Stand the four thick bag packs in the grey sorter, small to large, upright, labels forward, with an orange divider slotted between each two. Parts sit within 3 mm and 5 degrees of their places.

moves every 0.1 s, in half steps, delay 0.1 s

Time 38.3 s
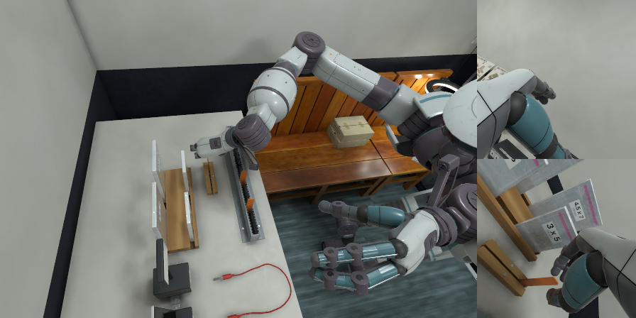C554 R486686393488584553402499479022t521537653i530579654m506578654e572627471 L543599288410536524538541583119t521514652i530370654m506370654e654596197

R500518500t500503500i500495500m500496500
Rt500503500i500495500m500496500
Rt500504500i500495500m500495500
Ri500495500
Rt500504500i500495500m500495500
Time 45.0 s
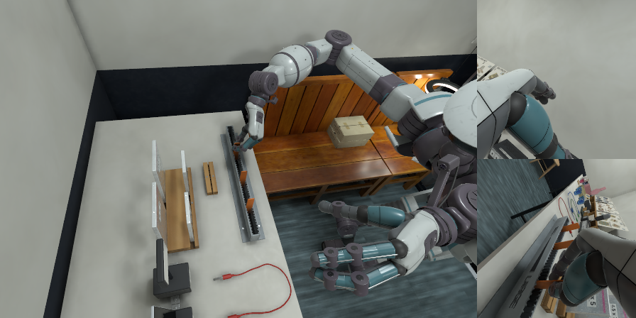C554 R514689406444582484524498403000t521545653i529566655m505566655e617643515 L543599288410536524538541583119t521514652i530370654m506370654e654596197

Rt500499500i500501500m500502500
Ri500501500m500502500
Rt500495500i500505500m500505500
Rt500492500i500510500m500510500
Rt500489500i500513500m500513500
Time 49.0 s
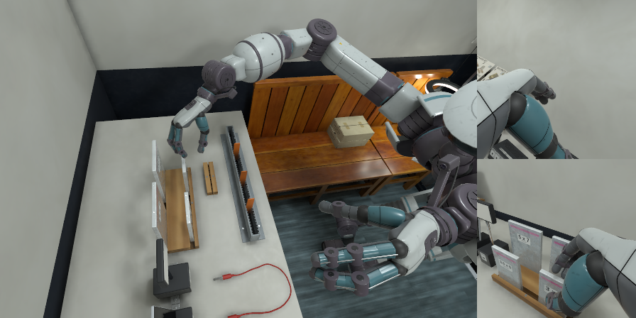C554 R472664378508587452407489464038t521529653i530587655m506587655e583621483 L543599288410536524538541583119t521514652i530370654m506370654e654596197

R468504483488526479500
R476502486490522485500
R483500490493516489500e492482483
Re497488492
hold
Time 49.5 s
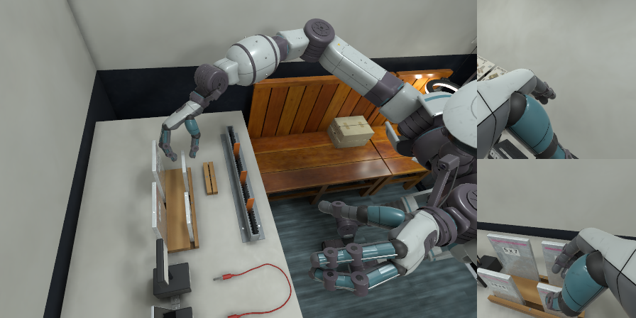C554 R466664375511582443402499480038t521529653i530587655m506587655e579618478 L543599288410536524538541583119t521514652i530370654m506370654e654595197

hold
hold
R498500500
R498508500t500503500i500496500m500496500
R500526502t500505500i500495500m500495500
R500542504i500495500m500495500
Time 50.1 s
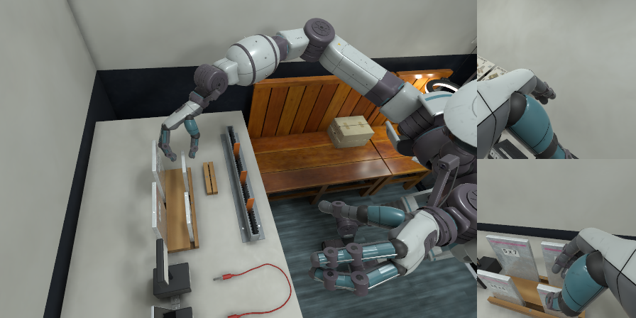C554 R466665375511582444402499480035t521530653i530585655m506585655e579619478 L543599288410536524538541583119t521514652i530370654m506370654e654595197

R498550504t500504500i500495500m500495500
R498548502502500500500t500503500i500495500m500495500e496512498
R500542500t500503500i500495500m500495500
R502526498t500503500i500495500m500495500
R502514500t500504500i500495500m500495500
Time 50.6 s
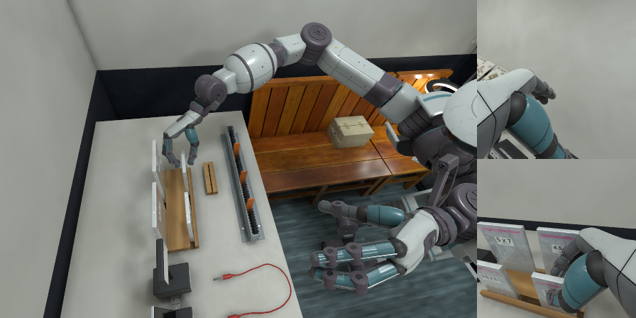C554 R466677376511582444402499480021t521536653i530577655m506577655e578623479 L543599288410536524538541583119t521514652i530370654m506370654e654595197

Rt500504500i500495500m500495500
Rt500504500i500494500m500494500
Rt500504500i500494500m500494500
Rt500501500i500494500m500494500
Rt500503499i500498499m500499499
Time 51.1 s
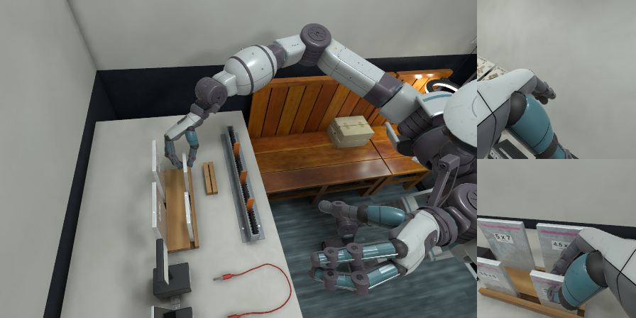C554 R466677376511582444402499480010t521540653i530570655m505570655e578623479 L543599288410536524538541583119t521514652i530370654m506370654e654595197

Rt501510497i500495497m500498498
Rt502517495i500492496m501497497
Rt502517495i500490496m501495497
hold
R500496500m500494498
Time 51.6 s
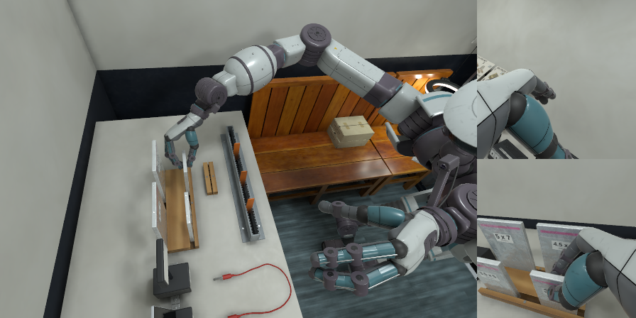C554 R466678376511582444402499480008t522541653i530569654m506570654e578623479 L543599288410536524538541583119t521514652i530370654m506370654e654595197

R500476500
R502452498
R511428487e510460497
R525422473
R549444449500500500500
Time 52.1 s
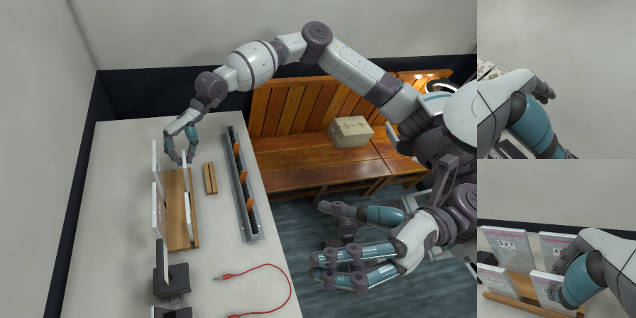C554 R467668374511582444402499480008t522541653i530569654m506570655e580617478 L543599288410536524538541583119t521514652i530370654m506370654e654596197

R567474429
R578498417
R577496413e505470491
R579496413e499486492
R579496413e495494490
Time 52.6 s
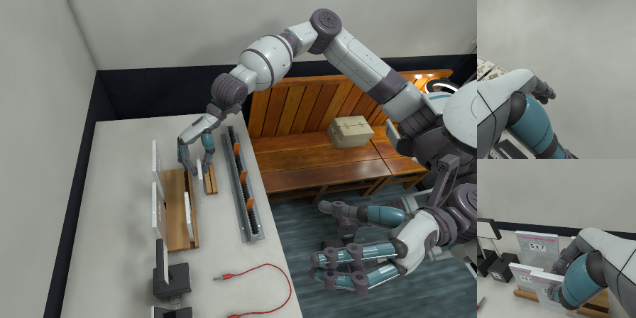C554 R485663356510582444402499480008t522541653i530569654m506570655e582609477 L543599288410536524538541583119t521514652i530370654m506370654e654595197

R579498415e491498487
R582496419e488502485
R589496430e495494488
R599500445e500502500
R603500467e508512517
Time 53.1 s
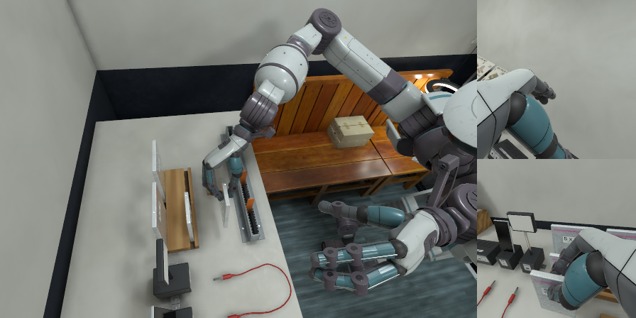C554 R506662336511582444402499480008t522541653i530569654m506570655e580608474 L543599288410536524538541583119t521514652i530370654m506370654e654596197

R601502487
R581502503
R557502508
R529502507
hold
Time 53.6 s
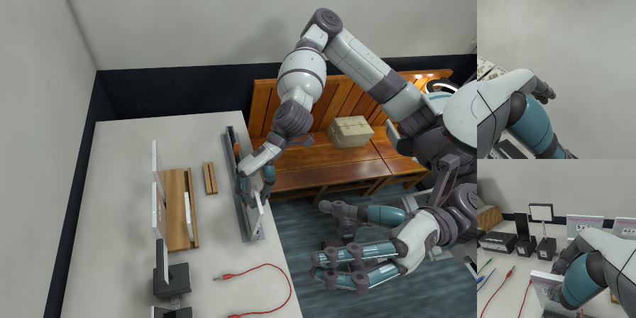C554 R526662335511582444402499480008t522541653i530569654m506570655e584610480 L543599288410536524538541583119t521514652i530370654m506370654e655596197

hold
hold
hold
R497504506
R495508511502500500500
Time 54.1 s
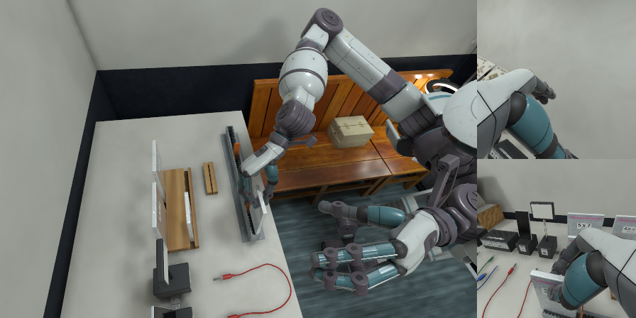C554 R527663335511582444402499479008t522541653i530569654m506570655e584610480 L543599288410536524538541583119t521514652i530370654m506370654e654596197

R495518511e502500504
R498528504
R500542500
R500552500
R500552502e492524501
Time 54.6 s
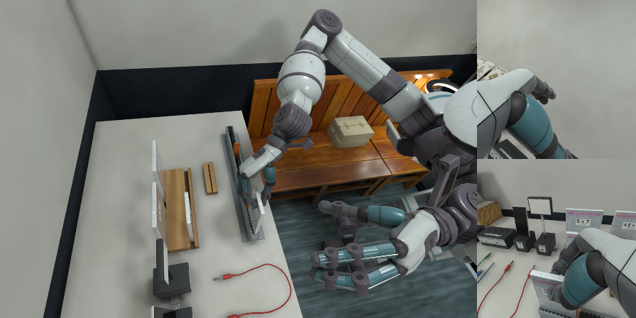C554 R526670336511583445402500479008t522541653i530569654m506570655e583614481 L543599288410536524538541583119t521514652i530370654m506370654e654595197

R500546502
R500526500
hold
hold
hold
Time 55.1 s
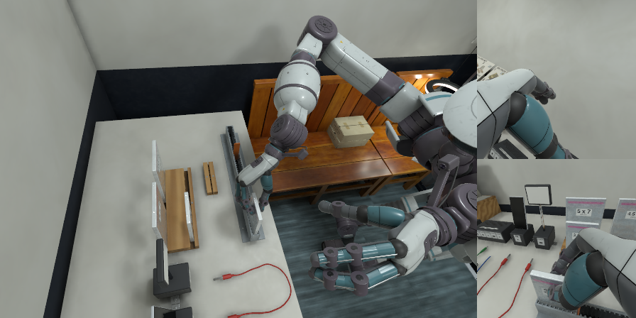C554 R526677336511583445402500479008t522541653i530569654m506570655e582617480 L543599288410536524538541583119t521514652i530370654m506370654e654595197

R500502500t501508498i499495499m500497499
R502504500502500500500t500501500i500499500m500499500
R504502502t500499500i500501500m500501500
R504498502
Rt500499499i500501499m500501499
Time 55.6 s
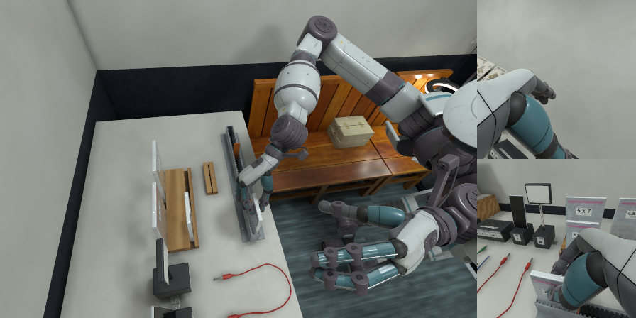C554 R526678336511583446402500479011t522539653i530571655m506571655e582616480 L543599288410536524538541583119t521514652i530370654m506370654e654595197

Ri500501500m500501500
Rt500495500i500506500m500506500
Rt500493500i500509500m500510500
Rt500495501m500508500
Rt500498500
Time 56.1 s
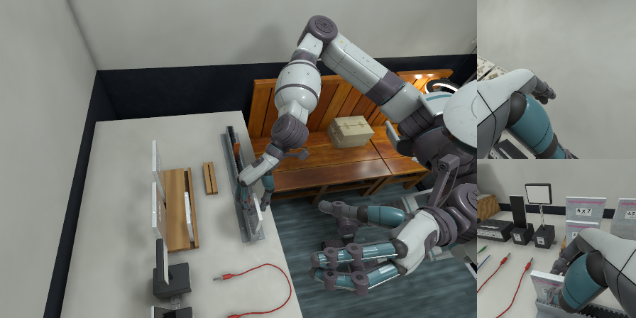C554 R526678336511583446402500479023t521534653i530577654m506578655e582616481 L543599288410536524538541583119t521514652i530370654m506370654e654595197

Rt500501500
Rt500502500
hold
hold
hold
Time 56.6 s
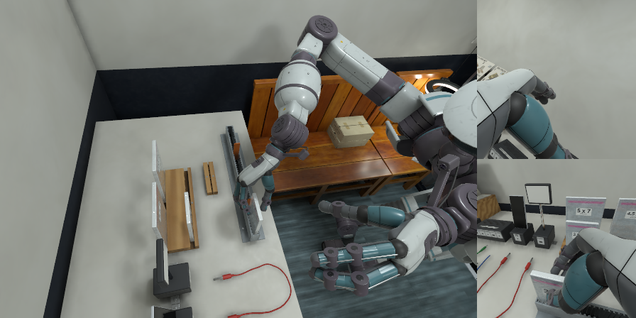C554 R526678336511583446402500479025t521535653i530580654m506580655e582616481 L543599288410536524538541583119t521514652i530370654m506370654e654595197

R500496500
R500482500
R500464500
R502452500e510470499
R502448500e512466501
R500452500
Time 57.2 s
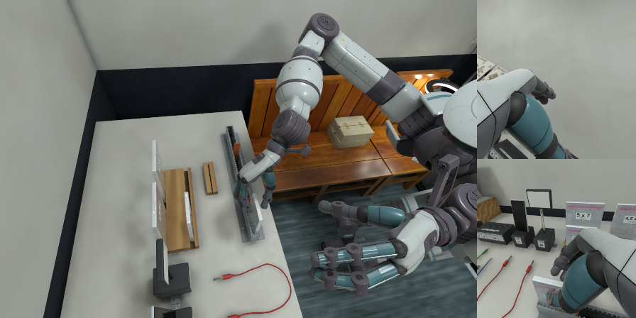C554 R527671336511583445402500479025t521535653i530580654m506580655e583611481 L543599288410536524538541583119t521514652i530370654m506370654e654595197

R498464500
R498478500
hold
hold
hold
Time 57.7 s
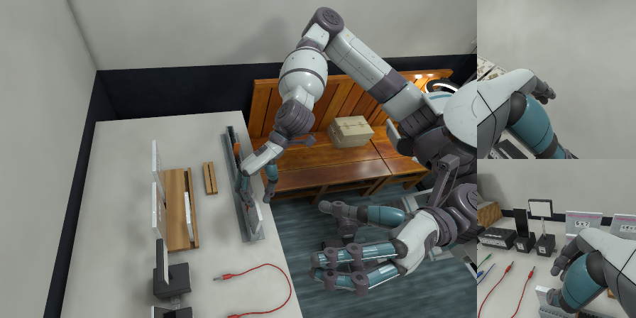C554 R527664336511583446402500479025t521535653i530580654m506581655e584609481 L543599288410536524538541583119t521514652i530370654m506370654e654595197

R480502498t500497500i500504500m500504499
R454502499t500494500i500507500m500506499
R425502498498500500500m500506500e479506476
R407502496e475508471
R395500495496500500500e470514467
R391500496496502500500e468516463
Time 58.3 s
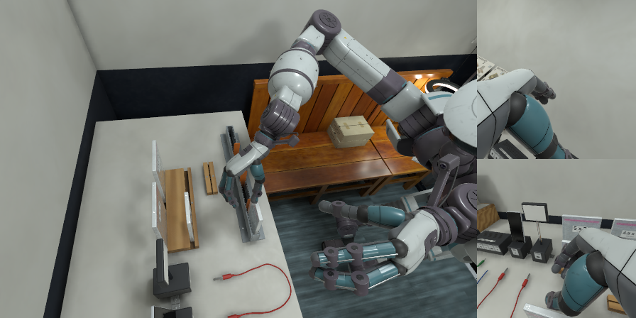C554 R511664336512583445402500479037t521529653i530587654m505587655e579612475 L543599288410536524538541583119t521514652i530370654m506370654e654596197

R389500498496502500500e466520459
R391500496496502500500e465522457
R395502497e466532459
R403500496496502502500e467526457
R423502498
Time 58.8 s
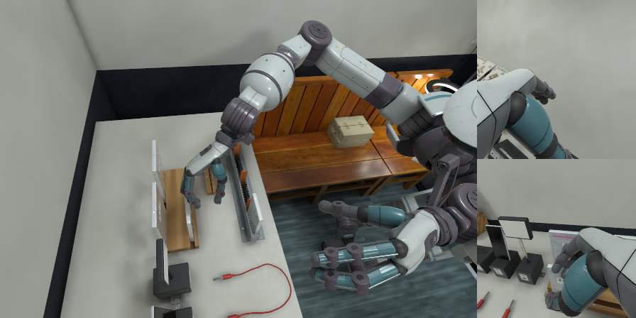C554 R484664334512581443402500479038t521529653i530587654m505587655e570618464 L543599288410536524538541583119t521514652i530370654m506370654e654595197

R447500498
R474500499
hold
R500498500498500500500
hold
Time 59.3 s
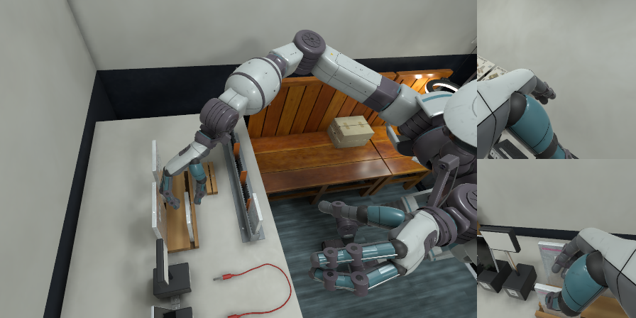C554 R475664334511580442402499480038t521529653i530587654m505587655e568620460 L543599288410536524538541583119t521514652i530370654m506370654e654595197

R500500500
hold
R500508500t500504500i500497500m500496500
R500524500500502502500t500506500i500496500m500495500
R500542502t500505500m500495500e498508500
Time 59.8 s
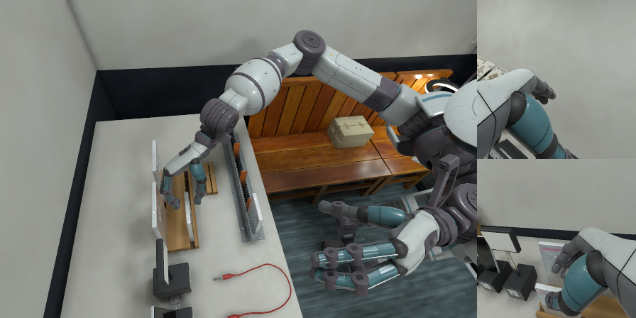C554 R475666334511580441402499480032t521532653i530585654m506584655e568621461 L543599288410536524538541583119t521514652i530370654m506370654e654595197

R498550502t500504500i500496500m500495500
R498550500t500503500i500496500m500495500
R500540500t500503500i500496500m500495500
R502530500t500503500i500496500m500494500
Rt500504500i500496500m500495500
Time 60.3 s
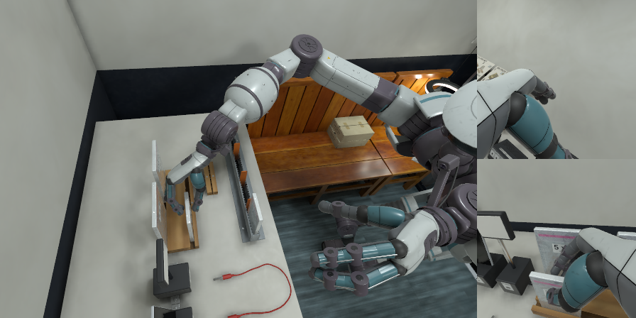C554 R475677334510580441402498481020t522537653i530579654m506576655e567625461 L543599288410536524538541583119t521514652i530370654m506370654e654596197

Rt500504500i500496500m500494500
Rt500504500i500496500m500494500
Rt500504500i500496500m500494500
Rt500499500i500496500m500500499
Ri500496500
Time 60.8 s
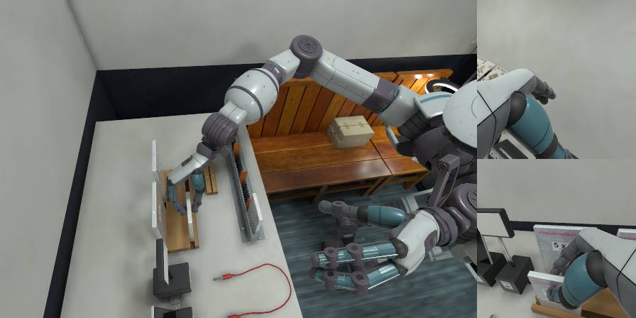C554 R475677334510580441402498481012t522540654i530573654m505571656e567625461 L543599288410536524538541583119t521514652i530370654m506370654e654595197

Ri500495500
Ri500495500
Ri500497500
Rt500508499i499498499m500499500
Rt501515496i499495497m501497499
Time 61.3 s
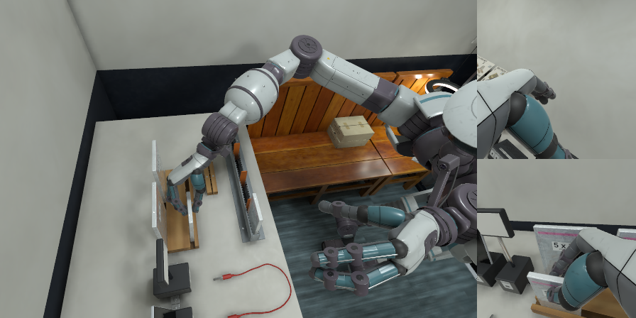C554 R475677334510580441402498481011t522539653i530569655m505572654e567625461 L543599288410536524538541583119t521514652i530370654m506370654e654595197

Rt501519494i499491496m501495498
R500498500t501516495
R500480500i500488496m500494498
R500456502e504478498
R505428506e511464505
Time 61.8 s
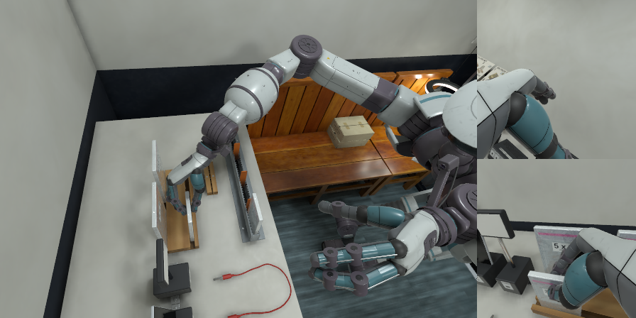C554 R475674334510580441402499481008t521542653i530570654m506571654e567624461 L543599288410536524538541583119t521514652i530370654m506370654e654595197

R515414512e515460512
R538422532e530466539
R558438552e543470560
R569452567e554478577
R574454569e559482578
